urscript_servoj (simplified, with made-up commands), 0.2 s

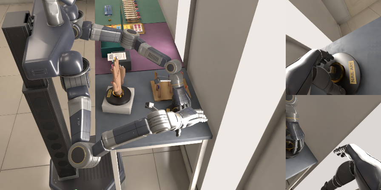R joints 86 63 -61 92 91 -67 -33, 502 -410 215, 31 14 -94, 85 40 34, 96, tips 15 -12 123, 21 106 124, 4 106 125, -13 107 122, -28 104 102. L joints -9 72 -82 41 95 -51 -40, 550 -169 33, 0 1 -100, -17 98 1, 92, tips 16 6 124, 21 -99 126, 4 -102 125, -12 -99 121, -28 -97 106. Torso joints 553. Base. Camera 174 -1055 1046, 15 71 -69, 98 -21 0
right: servoj([1.5026, 1.1062, -1.0644, 1.5997, 1.5862, -1.1753, -0.5674])
right: rq_move(0)
right: set_thumb([0.015, -0.012, 0.123])
right: set_index([0.021, 0.106, 0.124])
right: set_middle([0.004, 0.106, 0.125])
right: set_ring([-0.013, 0.107, 0.122])
right: set_little([-0.028, 0.104, 0.102])
left: servoj([-0.1558, 1.2620, -1.4298, 0.7134, 1.6545, -0.8909, -0.6944])
left: rq_move(12)
left: set_thumb([0.016, 0.006, 0.124])
left: set_index([0.021, -0.099, 0.126])
left: set_middle([0.004, -0.102, 0.125])
left: set_ring([-0.012, -0.099, 0.121])
left: set_little([-0.028, -0.097, 0.106])
set_torso([0.553])
set_base([0.000, 0.000, 0.0000])

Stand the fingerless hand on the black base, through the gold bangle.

left: servoj([-0.1524, 1.2733, -1.4262, 0.7223, 1.6521, -0.9021, -0.6839])
left: rq_move(14)
left: set_middle([0.004, -0.100, 0.125])
left: set_ring([-0.012, -0.100, 0.121])
left: set_little([-0.028, -0.099, 0.105])
set_base([0.000, 0.000, -0.0001])
